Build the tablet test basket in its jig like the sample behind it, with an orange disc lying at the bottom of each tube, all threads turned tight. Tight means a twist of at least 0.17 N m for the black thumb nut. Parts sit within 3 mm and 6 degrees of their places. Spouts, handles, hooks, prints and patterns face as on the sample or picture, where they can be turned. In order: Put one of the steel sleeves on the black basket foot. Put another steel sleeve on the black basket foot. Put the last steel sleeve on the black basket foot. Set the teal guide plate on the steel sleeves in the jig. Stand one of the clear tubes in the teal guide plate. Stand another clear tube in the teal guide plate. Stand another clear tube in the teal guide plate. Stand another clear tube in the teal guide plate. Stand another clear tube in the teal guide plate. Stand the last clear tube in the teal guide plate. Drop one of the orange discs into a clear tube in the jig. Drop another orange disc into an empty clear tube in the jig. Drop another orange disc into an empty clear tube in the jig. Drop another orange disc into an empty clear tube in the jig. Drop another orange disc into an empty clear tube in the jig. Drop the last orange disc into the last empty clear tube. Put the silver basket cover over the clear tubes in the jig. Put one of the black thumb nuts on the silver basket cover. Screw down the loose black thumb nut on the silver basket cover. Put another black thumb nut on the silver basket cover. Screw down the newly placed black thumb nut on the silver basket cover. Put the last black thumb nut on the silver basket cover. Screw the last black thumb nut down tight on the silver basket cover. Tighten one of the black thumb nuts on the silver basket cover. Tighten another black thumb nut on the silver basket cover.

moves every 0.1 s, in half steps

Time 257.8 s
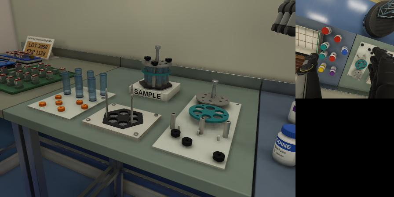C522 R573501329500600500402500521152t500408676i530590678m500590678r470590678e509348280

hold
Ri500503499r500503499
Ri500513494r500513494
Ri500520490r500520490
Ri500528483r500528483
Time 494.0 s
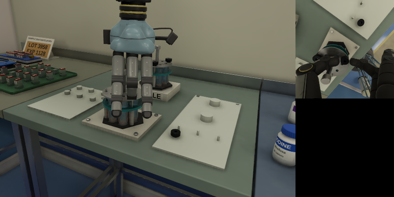C522 R491549376500600500508500400026t500474658i530616664m500523660r470620661e455381423

R501500498i500506495r500505496
Rr500505496
Ri500505496r500505496
Ri500505496r500501499
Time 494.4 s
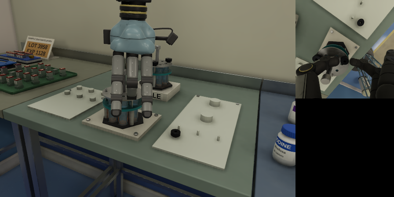C522 R491549376500600500507500400026t500474658i530621660m500523660r470624657e456381423

Ri500505496
R501502498
hold
hold
hold
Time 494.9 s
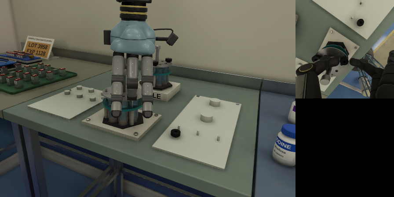C522 R491550376500600500507500400026t500474658i530624657m500523660r470624657e456381423

R500500500500502500500t500503500m500497501
R500500500500504500500t500505500m500496501
R500500500500504500500t500505500m500495500
R500500500500512500500t500499500m500495500
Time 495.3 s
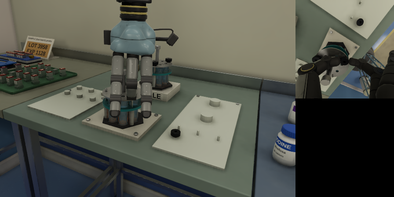C522 R491550376500600500505500400020t500477658i530625657m500520661r470624657e456381423

R500500500498548499500t500500499m500498499
R500500500500586500500t500504497i500496503m500493496r500497503
R500498500500604500500t500508496i500493506m500489494r500493506
R500498500500610500500t500508496i500493506m500487493r500493506
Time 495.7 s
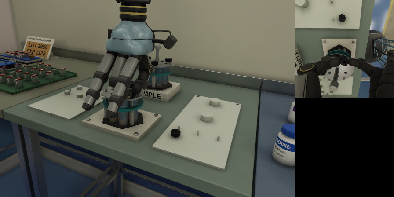C522 R491550376500600500444500417018t500477657i530620661m500519660r470620661e468374414

R499498502500612500500t500509497i500492506m500487494r500492506
R499498502500610500500i500492506r500492506
R500498500500610500500i500492506r500492506
R499498502500606500500i500492505r500492505
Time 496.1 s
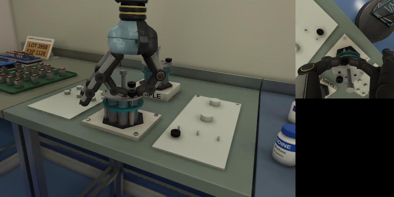C522 R491550376501600500401501486018t500478658i530611668m500519660r470611668e483367400

R499498502502568501500i500492505m500486493r500492505
R500498500501524503500i500493504r500494504
Ri500492504r500493504
R500500500500500500500
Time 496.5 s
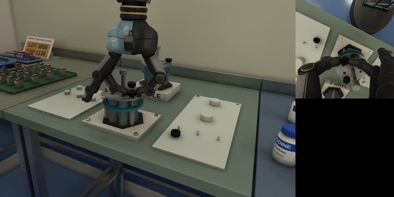C522 R491550376500600500400500507018t500478658i530601673m500519660r470602673e488366394

Ri500494503r500498501
Ri500494502r500498501
Rt500506497i500496502m500489495
R500498500500498500500t500502499i500501500m500496498r500499500
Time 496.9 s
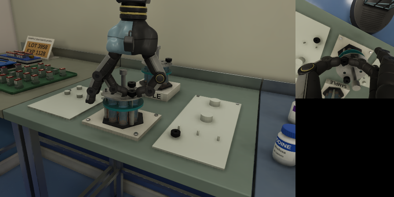C522 R491550376500600500400500507018t500478658i530595676m500519660r470600675e488366395

R500498500500496500500t500499500i500504498m500499500
R500500500500494500500m500501500
R500500500500490500500t500499500i500502499r500501500
R500500500500454500500t500499500
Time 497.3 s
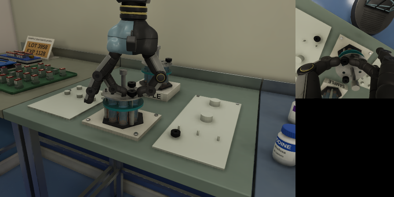C522 R491550376500600500400500498021t500476658i530599674m500521661r470601674e488366395

R498500499500414500500t500497500m500502499
R498500499500392500500t500496500m500503499
R498500499500388500500
R500500500500390500500t500499500i500504498r500504497
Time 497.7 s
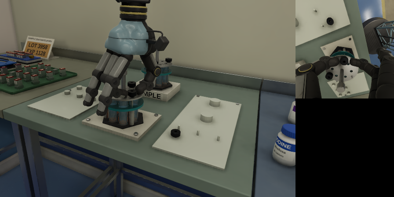C522 R491550376499600500431500427027t500473658i530600674m500523660r470601674e476370407

R500500500501390498500t500501500i500514491r500513492
R500500500501392498500i500516490r500518488
R500500500501396498500i500516489r500515490
R503500499500430500500i500512491r500510492
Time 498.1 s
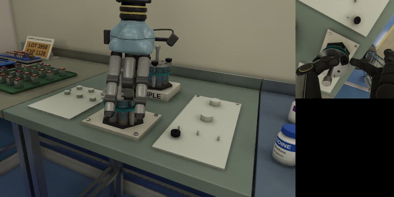C522 R491550376500600500495500400027t500474658i530615664m500524660r470617664e457380423

R503500499500472500500i500509493r500507494
R501500498
Rr500505496
Ri500501499r500504496
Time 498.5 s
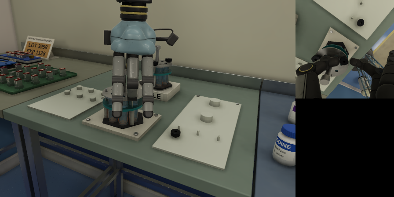C522 R491550376500600500508500400026t500474658i530624657m500524660r470623659e454382424

Rr500502498
R500500500500502500500t500503500m500497500
R500500500500504500500t500505500m500495500
R500500500500506500500
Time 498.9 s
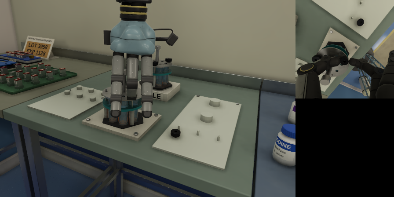C522 R491550376500600500506500400021t500476658i530625657m500521660r470624657e454382424

Rt500499500m500495500
R500500500500520500500t500500499m500498499
R500500500500560500500t500503498i500496504m500494497r500496504
R500500500500594500500t500507496i500493506m500490494r500493506
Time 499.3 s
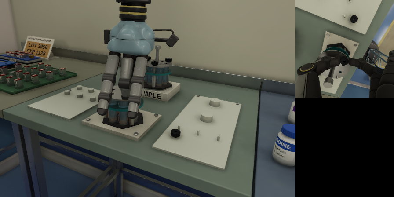C522 R491550376500600500476500403019t500476658i530623658m500519660r470623659e459379421

R500500500500608500500t500508496i500493506m500488494r500493506
R500498500500610500500t500508496i500492506m500487494r500492506
R500498500500610500500t500508497i500492506m500488495r500492506
R502498501500610500500i500492506r500492506
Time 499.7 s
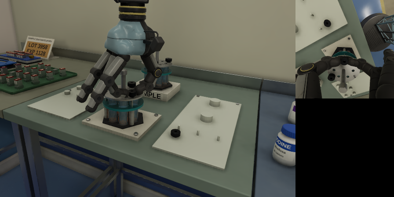C522 R491550376501600500412501452018t500477657i530613666m500518659r470613666e476370407

R502498501499612502500i500492505r500492505
R500498500499598502500i500492505r500492505
R500498500500554500500i500493504r500494504
R500500500500516500500i500492504m500487494r500493504
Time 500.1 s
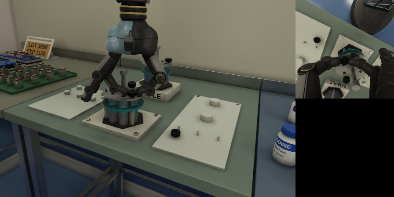C522 R491550376500600500400500507018t500478657i530604672m500519660r470605672e487366396

hold
Ri500494503r500498501
Rt500505498i500498501m500492496
R498500499500496500500t500501499i500502499m500498499r500502499
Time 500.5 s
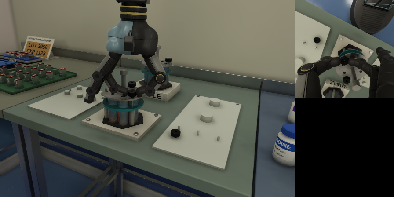C522 R491550376500600500400500506018t500478658i530598675m500519660r470601674e487366396

Rt500499500m500501500
R500500500500496500500
R500500500500482500500t500499500
R500500500500440500500t500499500m500501500
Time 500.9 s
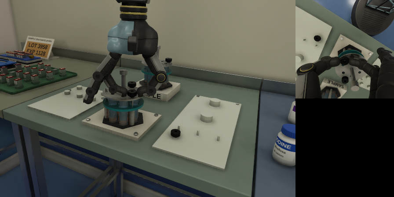C522 R491550376500600500400500500021t500476658i530601673m500520660r470602673e487367397

R498500499500404500500t500497500m500502500e455514551
R497500501500390500500t500497500
R500500500500390500500t500497500
R500500500500390500500t500499500i500508495m500502500r500508495
